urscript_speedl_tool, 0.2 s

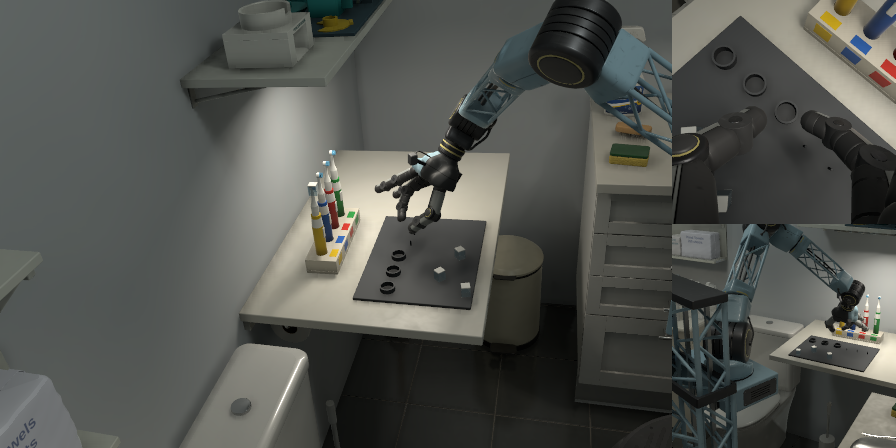R 74 853 1369, -58 79 -20, -39 -6 92, 31, tips 0 -28 176, 30 122 159, 0 26 178, -30 125 157. Base. Camera 1800, -6 52 85, 99 12 0

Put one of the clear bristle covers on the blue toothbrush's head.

speedl(in_tool([-0.081, -0.250, 0.029, 0.17, 0.24, -0.17]), a=5)
rq_move(203)
set_thumb([0.000, 0.000, 0.000])
set_index([0.000, 0.000, 0.000])
set_middle([0.000, 0.000, 0.000])
set_ring([0.000, 0.000, 0.000])
set_base([0.000, 0.000, 0.00])
